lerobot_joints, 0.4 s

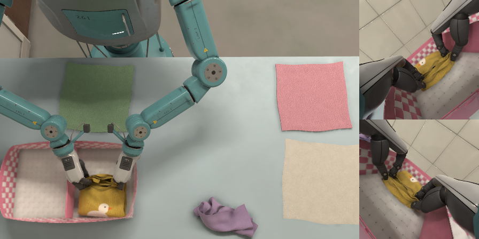R joints 83 26 -101 86 13 -42 90, 646 -51 811, 31 20 -93, 92 20 34, 0, tips 17 35 125, 22 52 126, 6 49 126. L joints 66 26 -74 87 13 -47 67, 646 60 810, 31 -19 -93, -92 19 -34, 0, tips 15 -39 125, 22 -49 125, 6 -48 124. Torso joints 242. Base. Camera 731 261 2042, -23 0 -97, 0 100 0
{"right_j1.pos": 83.3, "right_j2.pos": 25.9, "right_j3.pos": -100.5, "right_j4.pos": 85.9, "right_j5.pos": 13.2, "right_j6.pos": -42.2, "right_j7.pos": 90.2, "right_grip.pos": 0, "right_thumb_x.pos": 16.9, "right_thumb_y.pos": 35.0, "right_thumb_z.pos": 125.2, "right_index_x.pos": 21.7, "right_index_y.pos": 51.6, "right_index_z.pos": 126.0, "right_middle_x.pos": 5.7, "right_middle_y.pos": 49.2, "right_middle_z.pos": 126.0, "left_j1.pos": 65.6, "left_j2.pos": 26.3, "left_j3.pos": -74.4, "left_j4.pos": 86.6, "left_j5.pos": 13.2, "left_j6.pos": -46.8, "left_j7.pos": 66.7, "left_grip.pos": 0, "left_thumb_x.pos": 14.5, "left_thumb_y.pos": -38.5, "left_thumb_z.pos": 124.6, "left_index_x.pos": 21.6, "left_index_y.pos": -49.4, "left_index_z.pos": 125.4, "left_middle_x.pos": 5.5, "left_middle_y.pos": -47.8, "left_middle_z.pos": 123.9, "t1.pos": 241.9, "forward.pos": 0.0, "left.pos": 0.0, "turn_left.pos": 0.0}

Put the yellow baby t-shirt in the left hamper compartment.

{"right_j1.pos": 84.3, "right_j2.pos": 25.7, "right_j3.pos": -101.0, "right_j4.pos": 85.9, "right_j5.pos": 15.8, "right_j6.pos": -42.5, "right_j7.pos": 88.9, "right_grip.pos": 0, "right_thumb_x.pos": 19.4, "right_thumb_y.pos": 69.1, "right_thumb_z.pos": 109.6, "right_index_x.pos": 18.2, "right_index_y.pos": 29.2, "right_index_z.pos": 115.2, "right_middle_x.pos": 4.9, "right_middle_y.pos": 37.4, "right_middle_z.pos": 119.1, "left_j1.pos": 66.3, "left_j2.pos": 26.2, "left_j3.pos": -74.6, "left_j4.pos": 86.8, "left_j5.pos": 14.6, "left_j6.pos": -47.7, "left_j7.pos": 65.9, "left_grip.pos": 0, "left_thumb_x.pos": 19.4, "left_thumb_y.pos": -71.0, "left_thumb_z.pos": 108.4, "left_index_x.pos": 18.6, "left_index_y.pos": -28.5, "left_index_z.pos": 114.7, "left_middle_x.pos": 4.8, "left_middle_y.pos": -40.1, "left_middle_z.pos": 119.1, "t1.pos": 241.8, "forward.pos": 0.0, "left.pos": 0.0, "turn_left.pos": 0.0}
